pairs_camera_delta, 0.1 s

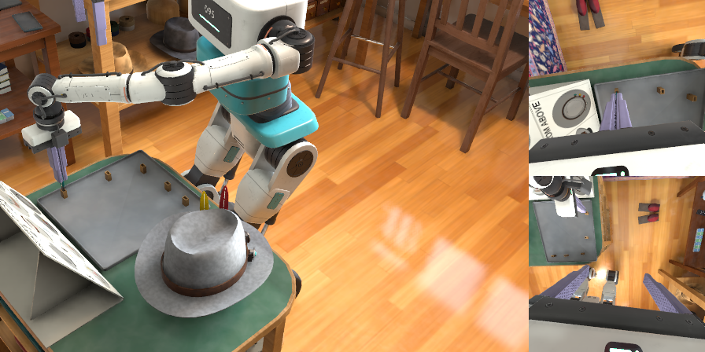R -446 -381 1615, -7 75 66, -56 -58 60, 128. L -517 -1 1597, -7 75 66, 71 -42 56, 1. Base. Camera 1164, 7 -75 -66

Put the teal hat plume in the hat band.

L: position x=+0 y=-8 z=-7 grip=-1 | base forward=+0 left=+0 turn_left=+0.0
